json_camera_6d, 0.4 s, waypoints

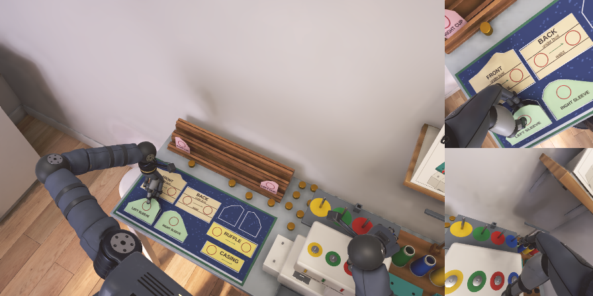R 378 262 990, 2 55 83, 80 -51 32, 96, tips 15 -12 123, 21 106 124, 4 106 125, -13 107 122, -28 104 102. L -269 196 1422, -28 95 16, -33 6 -94, 12, tips 15 -33 124, 24 -60 125, 7 -60 125, -10 -41 65, -22 -39 59. Camera 2085, -2 -55 -83
{"right": {"position": [0.378, 0.262, 0.990], "rotation": [-0.605, -0.658, 0.448, 0.796, -0.513, 0.322], "gripper": 0.096, "thumb": [0.015, -0.012, 0.123], "index": [0.021, 0.106, 0.124], "middle": [0.004, 0.106, 0.125], "ring": [-0.013, 0.107, 0.122], "little": [-0.028, 0.104, 0.102]}, "left": {"position": [-0.269, 0.196, 1.422], "rotation": [0.903, 0.312, -0.295, -0.330, 0.063, -0.942], "gripper": 0.012, "thumb": [0.015, -0.033, 0.124], "index": [0.024, -0.060, 0.125], "middle": [0.007, -0.060, 0.125], "ring": [-0.010, -0.041, 0.065], "little": [-0.022, -0.039, 0.059]}}

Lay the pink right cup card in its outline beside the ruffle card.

{"right": {"position": [0.378, 0.262, 0.990], "rotation": [-0.593, -0.666, 0.453, 0.805, -0.502, 0.315], "gripper": 0.096, "thumb": [0.015, -0.012, 0.123], "index": [0.021, 0.106, 0.124], "middle": [0.004, 0.106, 0.125], "ring": [-0.013, 0.107, 0.122], "little": [-0.028, 0.104, 0.102]}, "left": {"position": [-0.252, 0.167, 1.431], "rotation": [0.893, 0.317, -0.318, -0.409, 0.282, -0.868], "gripper": 0.011, "thumb": [0.015, -0.034, 0.124], "index": [0.024, -0.060, 0.125], "middle": [0.007, -0.060, 0.125], "ring": [-0.010, -0.040, 0.066], "little": [-0.021, -0.039, 0.059]}}
